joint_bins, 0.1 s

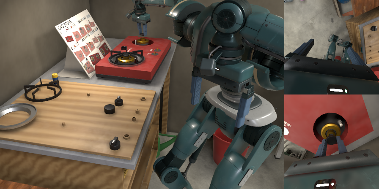R joints 80 128 -90 61 -90 87 -84, -52 -780 133, -16 -5 -99, 31 -95 0, 32. L joints 119 70 -89 127 -64 106 -107, 315 272 269, 0 0 -100, 22 -98 0, 110. Torso joints 350. Base. Camera 699 643 586, -41 -78 -48, -89 46 0

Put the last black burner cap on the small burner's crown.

129 128 125 129 128 126 129 0 128 128 128 128 128 128 128 255 128 128 128 128
